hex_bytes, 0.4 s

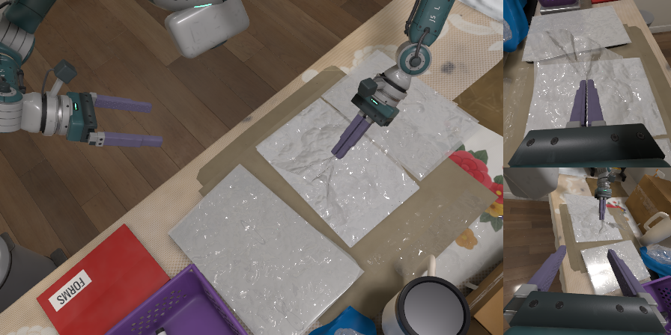R -256 644 402, 78 59 19, 37 -19 -91, 80. L 91 820 418, -58 67 -47, -63 -1 77, 2. Camera 1658, -10 90 43, 99 11 0

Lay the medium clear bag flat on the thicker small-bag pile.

8008008008008008000006AF80491E800800800FFF
